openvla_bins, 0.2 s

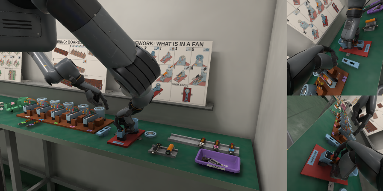R -84 161 940, 5 92 39, -79 -20 58, 9, tips 17 26 108, 25 60 109, 6 44 74, -13 40 67. L -236 62 963, -2 97 23, -85 10 -51, 0, tips 35 -77 94, 30 -110 121, 6 -40 65, -13 -38 59. Base. Camera 418, 2 -97 -23

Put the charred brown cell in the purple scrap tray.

128 128 128 128 128 128 0 129 131 126 128 125 126 128 128 126 128 128 126 128 128 128 128 128 128 0 128 128 128 128 128 128 128 128 128 128 128 128 128 128 128
